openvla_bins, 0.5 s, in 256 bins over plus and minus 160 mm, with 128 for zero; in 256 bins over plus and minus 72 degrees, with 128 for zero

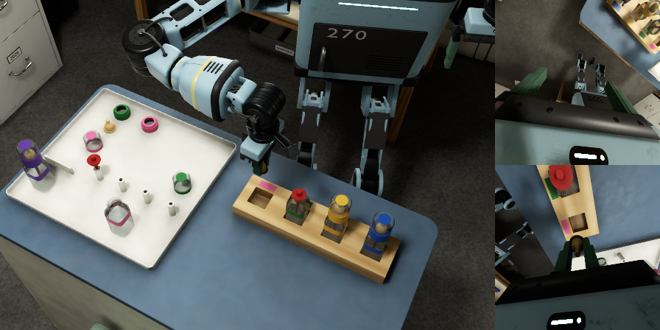R 32 2 1328, -1 59 81, -52 69 -51, 21. L 474 -208 1174, -1 59 80, -99 -10 7, 110. Base. Camera 2019, 0 -59 -81

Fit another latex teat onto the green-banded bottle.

194 161 106 128 116 110 46 128 128 128 128 128 128 255 128 128 128
